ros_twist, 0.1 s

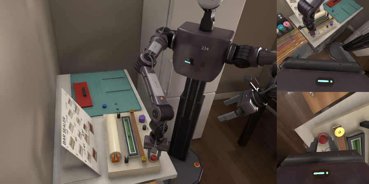R 573 -18 956, -1 0 -100, 36 -93 0, 35. L 470 219 1287, -2 -67 -74, -100 3 0, 110. Base. Camera 1256 188 1830, -75 -35 -57, -46 89 6

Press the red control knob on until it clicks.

right_twist: {linear: {x: 0.002, y: 0.003, z: 0.066}, angular: {x: 0.04, y: -0.05, z: 0.01}}
right_gripper: {position: 0.035}
left_twist: {linear: {x: 0.000, y: 0.000, z: 0.000}, angular: {x: 0.00, y: 0.00, z: 0.00}}
left_gripper: {position: 0.110}
cmd_vel: {linear: {x: 0.000, y: 0.000}, angular: {z: 0.00}}
